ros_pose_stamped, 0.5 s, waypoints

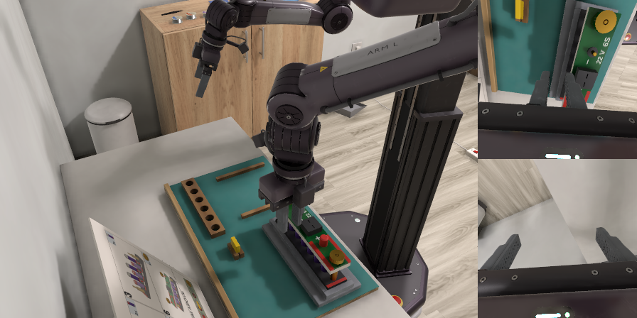R 498 -180 153, 37 0 -93, 0 100 0, 110. L 350 388 139, 0 0 -100, -91 -41 0, 22. Base. Camera 487 922 717, -7 -79 -61, -99 11 -3
right_pose: {position: {x: 0.4980, y: -0.1800, z: 0.1531}, orientation: {x: 0.002, y: 0.982, z: 0.001, w: 0.190}}
right_gripper: {position: 0.1100}
left_pose: {position: {x: 0.3498, y: 0.3876, z: 0.1392}, orientation: {x: 0.840, y: -0.543, z: 0.001, w: 0.002}}
left_gripper: {position: 0.0220}
base: {forward: 0.0000, left: 0.0000, turn_left: 0.000}

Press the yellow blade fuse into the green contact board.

right_pose: {position: {x: 0.4988, y: -0.1800, z: 0.1528}, orientation: {x: 0.002, y: 0.982, z: 0.001, w: 0.190}}
left_pose: {position: {x: 0.4458, y: 0.3453, z: 0.0950}, orientation: {x: 0.820, y: -0.573, z: -0.001, w: 0.000}}
base: {forward: 0.0001, left: 0.0000, turn_left: 0.000}
